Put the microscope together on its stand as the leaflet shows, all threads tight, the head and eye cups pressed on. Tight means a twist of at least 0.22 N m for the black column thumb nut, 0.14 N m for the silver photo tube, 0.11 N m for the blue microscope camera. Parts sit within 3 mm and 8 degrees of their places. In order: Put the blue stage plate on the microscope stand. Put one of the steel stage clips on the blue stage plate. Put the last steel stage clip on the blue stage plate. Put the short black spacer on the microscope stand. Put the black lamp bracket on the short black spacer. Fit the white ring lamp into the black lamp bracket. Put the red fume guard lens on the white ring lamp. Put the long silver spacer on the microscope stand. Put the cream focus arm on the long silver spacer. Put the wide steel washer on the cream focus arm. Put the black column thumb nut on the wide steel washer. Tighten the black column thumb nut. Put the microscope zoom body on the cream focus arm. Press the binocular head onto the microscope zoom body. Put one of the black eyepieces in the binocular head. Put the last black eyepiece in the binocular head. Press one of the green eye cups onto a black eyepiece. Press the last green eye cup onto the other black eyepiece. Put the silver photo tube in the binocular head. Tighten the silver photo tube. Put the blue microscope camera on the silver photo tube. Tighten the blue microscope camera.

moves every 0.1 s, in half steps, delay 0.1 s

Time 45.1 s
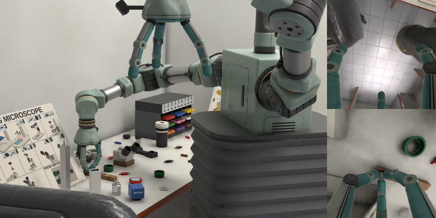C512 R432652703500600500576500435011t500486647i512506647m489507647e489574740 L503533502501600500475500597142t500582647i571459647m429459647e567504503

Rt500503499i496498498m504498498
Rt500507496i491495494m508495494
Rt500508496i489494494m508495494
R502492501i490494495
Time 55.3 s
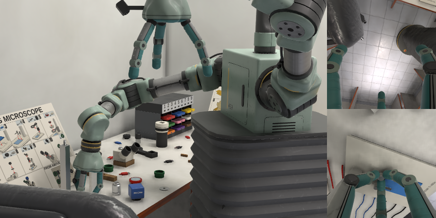C512 R442651626488599493576504435009t500487646i510506647m489506647e471583697 L504533502501600500475500597142t500582647i571459647m429459647e567504503

R502498501t500499500i501500500m500500499
R502472501t500499500i501501500m500501500
R509446504498498499500t500494500i506504500m494504500
R539428511494486500500t500485500i513508500m486509500
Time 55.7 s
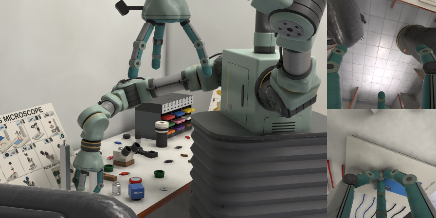C512 R442649626489599493576504435013t500485646i512507647m488507647e470582697 L503533502501600500475500597142t500582647i571459647m429459647e567504503

R575426523488474502500t500479500i519511500m481512500
R597430543484466502500i516509500m485509500
R592432560481464503500
R539436576481462503500
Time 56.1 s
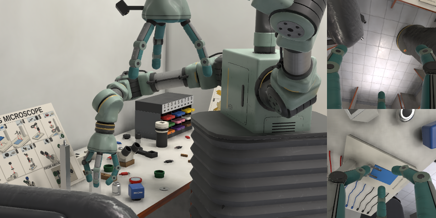C512 R455636630489598484585501448054t500464647i529517647m470517647e471577707 L504533502501600500475500597142t500582647i571459647m429459647e567504503

R478442584481462505500
R422450579480462507500
R398458569482464508500
R396466556484468509500
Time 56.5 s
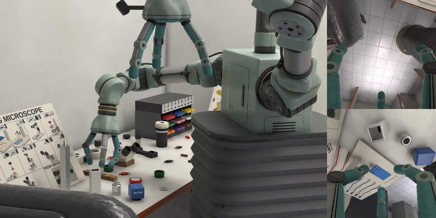C512 R450626644491595470595499469058t500463646i532518647m468518647e479572726 L504533502501600500475500597142t500582647i571459647m429459647e567504503

R407472545486474509500
R430478537488480508500
R450480528491484507500
R476486518
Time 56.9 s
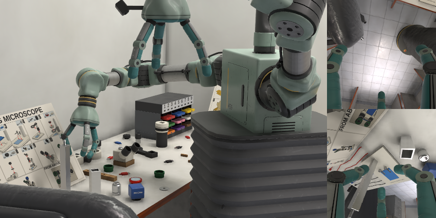C512 R434622651492592461599502484058t500463646i532518647m468518647e481570731 L503533502501600500475500597142t500582647i571459647m429459647e567504503

hold
hold
R502498501
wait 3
R500500500
